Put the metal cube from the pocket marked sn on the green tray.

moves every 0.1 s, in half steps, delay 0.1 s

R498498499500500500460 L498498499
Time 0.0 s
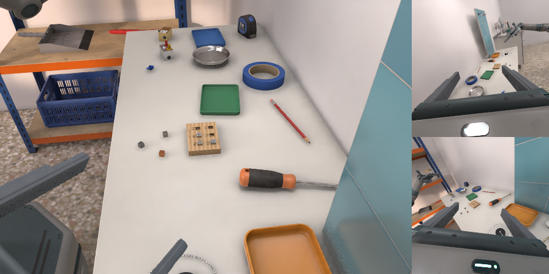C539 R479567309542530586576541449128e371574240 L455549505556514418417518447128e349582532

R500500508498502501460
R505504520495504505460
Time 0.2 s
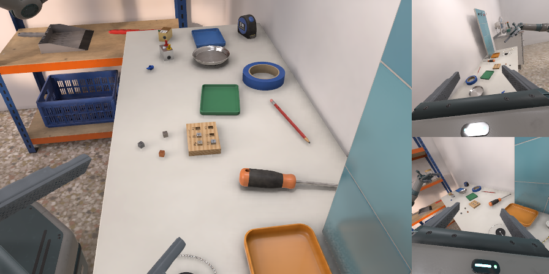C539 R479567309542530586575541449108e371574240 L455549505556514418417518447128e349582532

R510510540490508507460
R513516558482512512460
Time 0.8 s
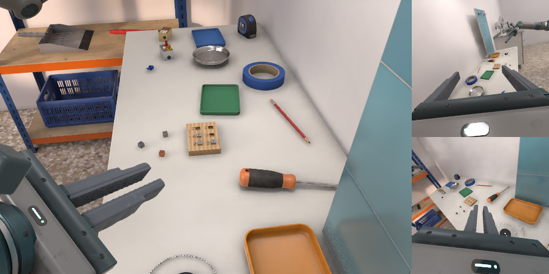C539 R483572324546547575565540435015e377568239 L455549505556514418417518447128e349582532

R525534603469524521500
R525534603469526521500
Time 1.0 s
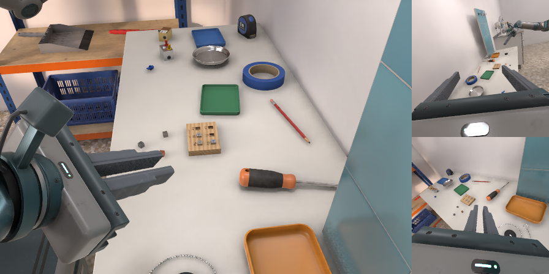C539 R485575332548556568558538428015e385568242 L455549505556514418417518447128e349582532

R525534603467526520500
R526534601467526522500
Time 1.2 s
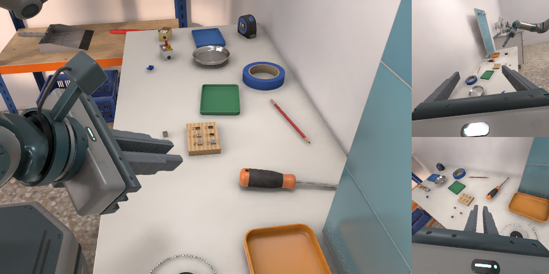C539 R488578341549565559550535421015e394569248 L455549505556514418417518447128e349582532

R524536600467526522500
R522538600467526522500
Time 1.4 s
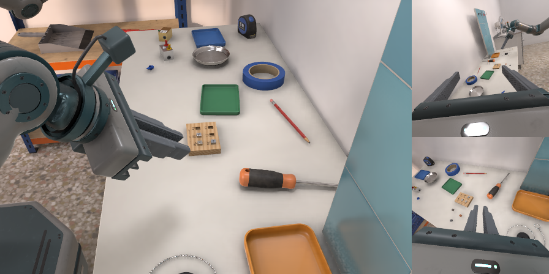C539 R490581350548573548542530414015e405570257 L455549505556514418417518447128e349582532

R520542599467524520500
R519544597467524520500
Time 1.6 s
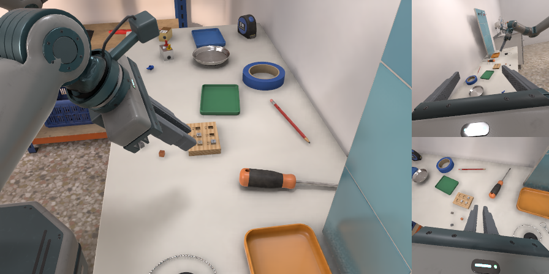C539 R492585358546580538533524409015e416571268 L455549505556514418417518447128e349582532

R518548592469524521500
R517550588469524521500
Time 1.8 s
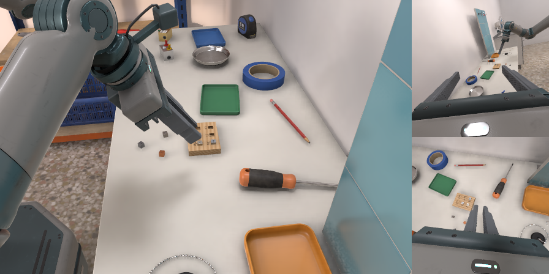C539 R493588364544585530528519406015e424571280 L455549505556514418417518447128e349582532

R513550578472522519500e565466624
R511548565475518516500e556448597
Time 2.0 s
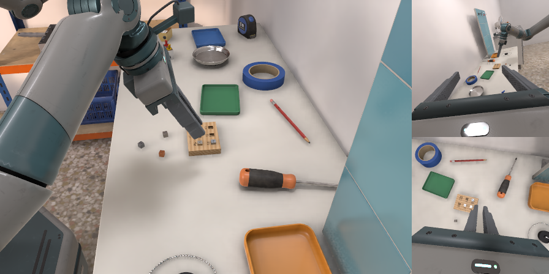C539 R496594374539591516518510402015e431570293 L455549505556514418417518447128e349582532

R507542548482514512500e541452568
R505536535490508507500e524474548
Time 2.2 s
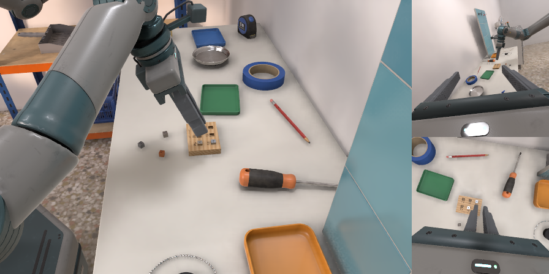C539 R496597379536593509514505401015e436566302 L455549505556514418417518447128e349582532

R502526521495504503500
R501514511
